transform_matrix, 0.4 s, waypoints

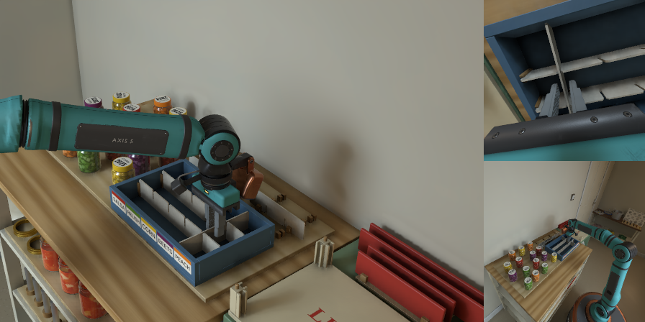R 749 -46 70, 0 0 -100, -30 95 1, 20. Camera 371 -1114 946, 32 79 -53, 93 -36 3
matrix: -0.953 -0.302 -0.002 0.749 -0.302 0.953 0.004 -0.046 0.001 0.005 -1.000 0.070; gripper: 0.020

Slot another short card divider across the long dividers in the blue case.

matrix: -0.995 0.104 -0.001 0.783 0.104 0.995 -0.001 -0.037 0.001 -0.001 -1.000 0.134
